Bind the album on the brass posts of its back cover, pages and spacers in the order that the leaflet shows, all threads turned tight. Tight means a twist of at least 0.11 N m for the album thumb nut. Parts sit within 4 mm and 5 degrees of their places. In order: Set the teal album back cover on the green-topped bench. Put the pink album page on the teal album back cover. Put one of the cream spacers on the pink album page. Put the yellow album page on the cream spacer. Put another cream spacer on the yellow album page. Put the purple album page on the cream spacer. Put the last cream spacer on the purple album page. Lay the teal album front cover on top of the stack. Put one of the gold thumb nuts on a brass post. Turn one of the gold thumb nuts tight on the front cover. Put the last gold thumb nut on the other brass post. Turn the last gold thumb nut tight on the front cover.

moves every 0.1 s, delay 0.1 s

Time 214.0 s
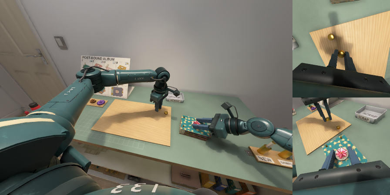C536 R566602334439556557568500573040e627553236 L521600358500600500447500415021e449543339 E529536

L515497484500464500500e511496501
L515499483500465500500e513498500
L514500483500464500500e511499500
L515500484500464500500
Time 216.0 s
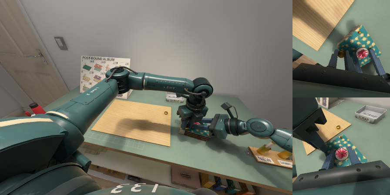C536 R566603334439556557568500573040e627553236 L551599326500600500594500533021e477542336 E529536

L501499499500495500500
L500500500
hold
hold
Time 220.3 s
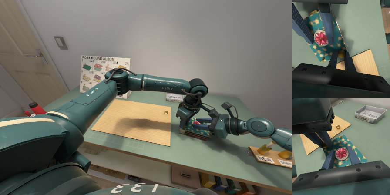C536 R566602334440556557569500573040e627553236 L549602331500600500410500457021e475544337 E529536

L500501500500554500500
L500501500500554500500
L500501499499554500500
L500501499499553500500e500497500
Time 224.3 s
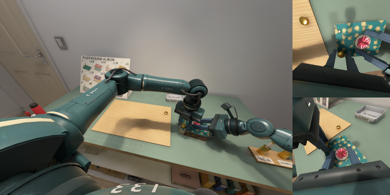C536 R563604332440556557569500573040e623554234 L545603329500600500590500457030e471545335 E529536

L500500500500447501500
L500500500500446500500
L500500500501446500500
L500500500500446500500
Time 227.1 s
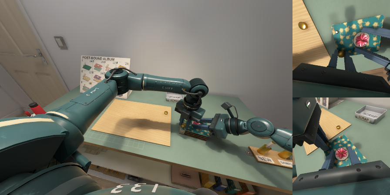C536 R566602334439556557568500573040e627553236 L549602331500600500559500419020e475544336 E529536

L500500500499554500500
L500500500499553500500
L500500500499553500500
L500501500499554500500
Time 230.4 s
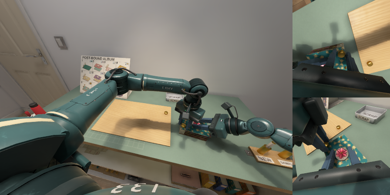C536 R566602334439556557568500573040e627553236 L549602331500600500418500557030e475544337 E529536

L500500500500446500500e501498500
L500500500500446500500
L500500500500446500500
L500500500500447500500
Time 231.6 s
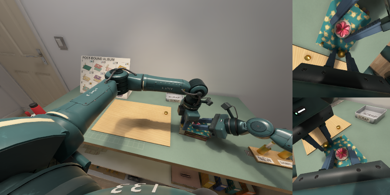C536 R566603334439556557568500573040e627553236 L549602331500600500515500401030e475544336 E529536

L500500500500446500500
L500500500500446500500
L500500500500447500500
L500500500500446500500
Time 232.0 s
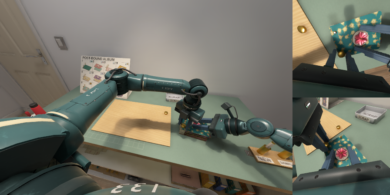C536 R566603334439556557568500573040e627553236 L549602331500600500574500433030e475544337 E529536

L500500500500446501500e501496500
L500500500500446501500
L500500500500446500500
L500500500500447500500
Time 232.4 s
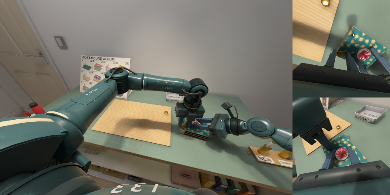C536 R566602334439556557568500573040e627553236 L549602331500600500600500505030e475543336 E529536

L500500500500447500500
L500500500500447500500
L500500500500446500500
L500500500500458501500
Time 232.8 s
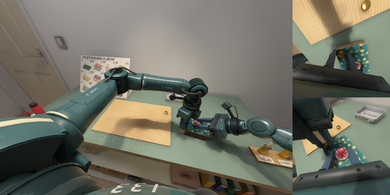C536 R566602334439556557568500573040e627553236 L549602331500600500561500579030e474543337 E529536

L500500500500478501500
hold
L500500500
hold
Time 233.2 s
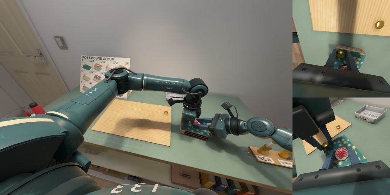C536 R566602334439556557568500573040e627553236 L549602331500600500536500593030e475543336 E529536

L500500500500500500470
hold
hold
hold
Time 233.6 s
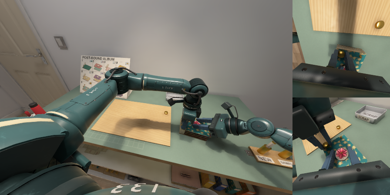C536 R566602334439556557568500573040e627553236 L549602331500600500536500593021e475543336 E529536

L500500500500512500500
L500500500500533500500
L500500500500548499500
L500500500500553499500
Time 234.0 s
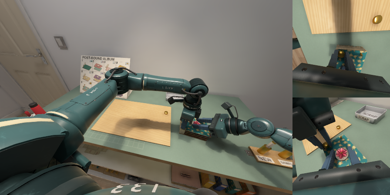C536 R566602334439556557568500573040e627553236 L549602331499600500562500579021e475544336 E529536

L500500500500553500500
L500500500500553500500
L500500500500554500500
L500500500500554500500
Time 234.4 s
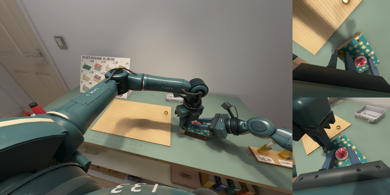C536 R566602334439556557568500573040e627553236 L549602331500600500599500513021e475544336 E529536

L500500500499554500500
L500500500499554500500
L500500500500554500500
L500500500500554499500
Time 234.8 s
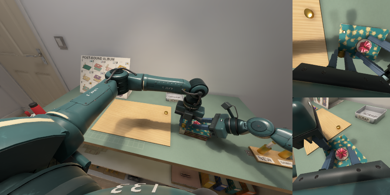C536 R566602334439556557568500573040e627553236 L549602331499600500585501448021e475544336 E529536

L500500500499554499500
L500500500499553500500
L500500500499553500500
L500500500499554500500
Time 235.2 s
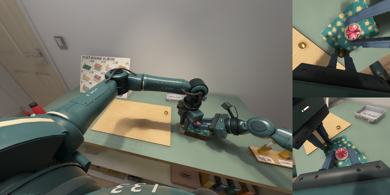C536 R566602334439556557569500573040e627553236 L549602331500600500515501401021e475544336 E529536

L500500500499554500500e500498500
L500500500499553500500
L500500500499554500500
L500500500499554500500
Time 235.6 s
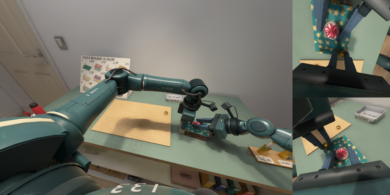C536 R566603334439556557569500573040e627553236 L549602331500600500441500419021e475544336 E529536

L500500500499554500500
L500500500499554500500
L500500500500554500500
L500500500500553500500
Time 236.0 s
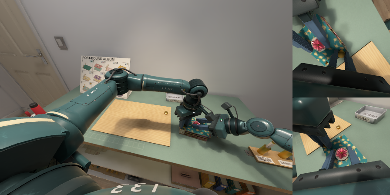C536 R566603334439556557569500573040e627553236 L549602331500600500401500484021e474544337 E529536

L500500500500553500500
L500500500499554500500
L500500500499554500500
L500500500500554500500
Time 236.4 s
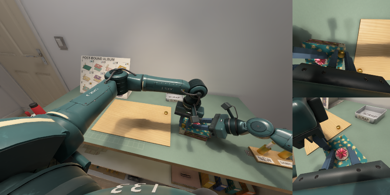C536 R566603334439556557569500573040e627553236 L549602331500600500418501558021e474544337 E529536

L500500500500553500500
L500500500500554500500
L501500500500542500500
L501500500500522500500
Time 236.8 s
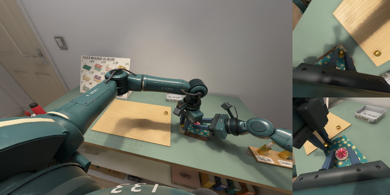C536 R566603334439556557569500573040e627553236 L549602331500600500481500598021e475544337 E529536

hold
L500500500
hold
L500500500500500500510
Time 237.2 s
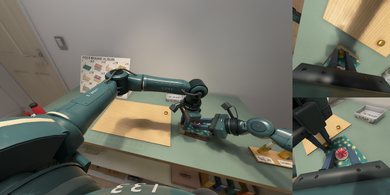C536 R567603334439556557569500573040e627553236 L549602331500600500492500600021e475545336 E529536

L500500500500500500509
hold
hold
L500500500500488500500
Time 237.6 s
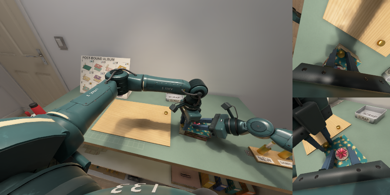C536 R566603334439556557569500573040e627553236 L549602331500600500492500600030e475544336 E529536

L500500500500467500500
L500500500500452500500e500496501
L500500500500447500500
L500499500500447500500
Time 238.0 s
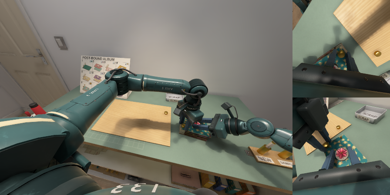C536 R566603334439556557569500573040e627553236 L549602331500600500454500589030e475544336 E529536

L500499500500446500500
L500500500500446500500
L500500500500446500500
L500500500500446500500
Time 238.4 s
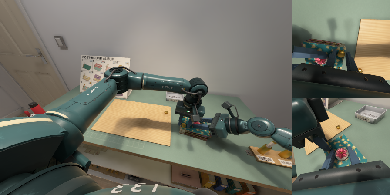C536 R566602334439556557569500573040e627552236 L549601331500600500402500521030e475543337 E529536

L500500500500447500500
L500500500500446500500
L500500500500446500500
L500500500500447500500
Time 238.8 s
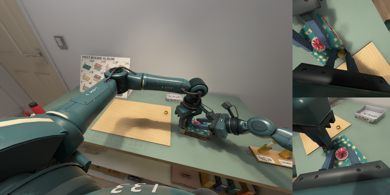C536 R566602334439556557569500573040e627552236 L549601331500600500416500446030e474543337 E529536

L500500500500447501500
L500500500500446501500
L500500499500446500500
L500500500501446500500
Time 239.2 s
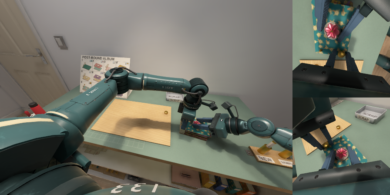C536 R566602334439556557569500573040e627552236 L549601331500600500477500403030e475543336 E529536

L500500500501446500500
L500500500500447500500
L500500500500447500500
L500500500500446500500
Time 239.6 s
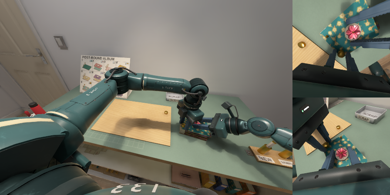C536 R566602334439556557569500573040e627552236 L549601331500600500552500415030e475544337 E529536

L500500500500446500500
L500500500500447500500
L500500500500447501500e500495500
L500500500500446501500
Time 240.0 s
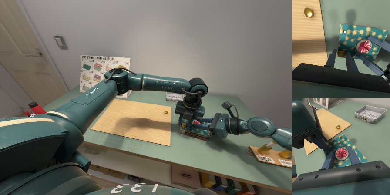C536 R566602334439556557569500573040e627552236 L549601331500600500597500476030e475543336 E529536

L500500500501446500500
L500500500500446500500
L500500500500447500500
L500500500500447501500
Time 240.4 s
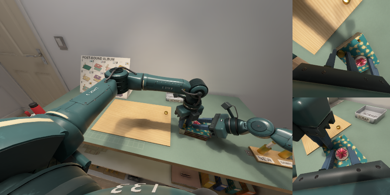C536 R566602334439556557568500573040e627553236 L549602331500600500586500551030e475543337 E529536

L500500500500446501500
L500500500500457500500
L500500500500478500500
hold
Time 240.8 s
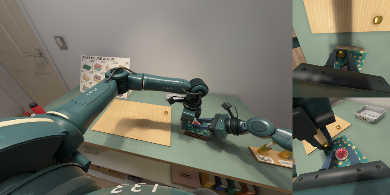C536 R566602334439556557569500573040e627553236 L549602331500600500537500593030e475543336 E529536

hold
L500500500500500500470
hold
hold
hold
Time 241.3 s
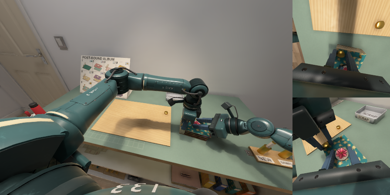C536 R566602334439556557569500573040e627553236 L549602331500600500535500594030e475543336 E529536

hold
hold
hold
hold
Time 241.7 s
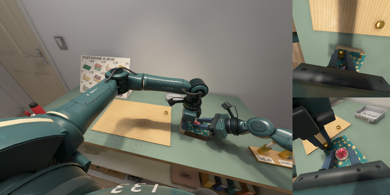C536 R566602334439556557569500573040e627553236 L549602331500600500535500594020e475543336 E529536

L500500500500504500500
L500500500500522500500
L500500500500541499500
L500500500500551499500
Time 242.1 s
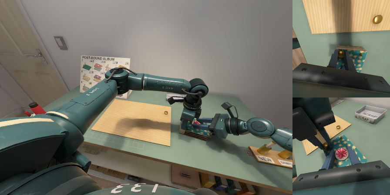C536 R566602334439556557569500573040e627553236 L549602331500600500554500584020e475543336 E529536

L500500500500553500500
L500500500500554500500
L500500500500554500500
L500500500500554500500
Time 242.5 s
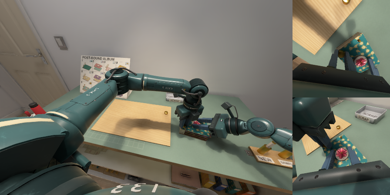C536 R566602334439556557569500573040e627553236 L549602331499600500599500514020e475544336 E529536

L500500500500554499500
L500500500500554499500
L500500500499554500500
L500500500499554500500
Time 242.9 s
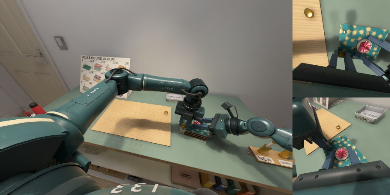C536 R566602334439556557569500573040e627553236 L549602331500600500580501440020e475544336 E529536

L500500500499554499500
L500500500499553499500
L500500500499554499500
L500500500499554500500
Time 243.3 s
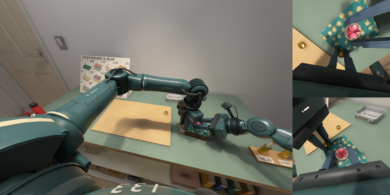C536 R566602334439556557569500573040e627553236 L549602331500600500515500401020e475544337 E529536

L500500500499554500500
L500500500499553500500
L500500500499553500500
L500500500499554500500e500498500
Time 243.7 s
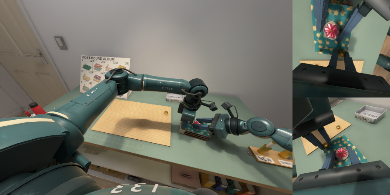C536 R566602334439556557569500573040e627553236 L549602331500600500441500419020e475544337 E529536

L500500500499554500500
L500500500500554500500
L500500500500553500500
L500500500500554500500
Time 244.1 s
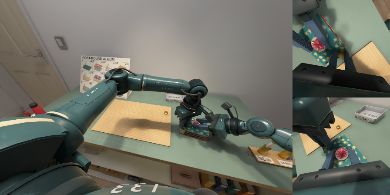C536 R566603334439556557569500573040e627553236 L549602331500600500401501484020e474544337 E529536

L500500500499554500500
L500500500500554500500
L500500500500554500500
L500500500500554500500
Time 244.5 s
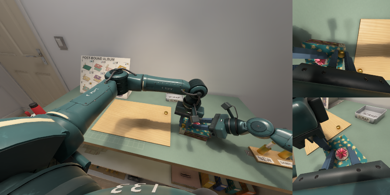C536 R566603334439556557569500573040e627553236 L549602331500600500418500557020e474544337 E529536

L500500500500554500500
L500500500500554500500
L500500500500550500500
L500500500500532500500
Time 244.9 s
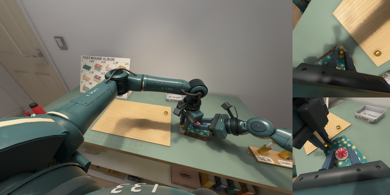C536 R566603334439556557569500573040e627553236 L549602331500600500472500596020e475544337 E529536

L500500500500513500500
hold
hold
L500500500500500500510
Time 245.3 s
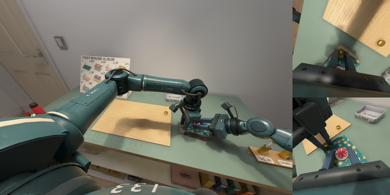C536 R566603334439556557569500573040e627553236 L549603331500600500492500600020e475544337 E529536

hold
hold
hold
L500500500500496500500
